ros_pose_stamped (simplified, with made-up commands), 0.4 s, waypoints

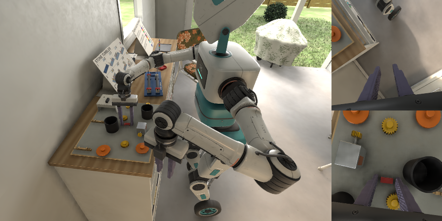R 528 23 25, 2 20 -98, 100 -7 0, 46. L 340 430 177, 0 0 -100, -82 57 0, 32. Base. Camera 372 787 750, -6 -77 -64, -100 6 2
right_pose: {position: {x: 0.5280, y: 0.0235, z: 0.0252}, orientation: {x: -0.728, y: -0.678, z: -0.075, w: 0.069}}
right_gripper: {position: 0.0461}
left_pose: {position: {x: 0.3395, y: 0.4298, z: 0.1773}, orientation: {x: 0.461, y: -0.887, z: -0.001, w: 0.001}}
left_gripper: {position: 0.0324}
base: {forward: 0.0000, left: 0.0000, turn_left: 0.000}

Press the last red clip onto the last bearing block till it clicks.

right_pose: {position: {x: 0.5281, y: 0.0233, z: 0.0252}, orientation: {x: -0.728, y: -0.678, z: -0.075, w: 0.071}}
right_gripper: {position: 0.0003}
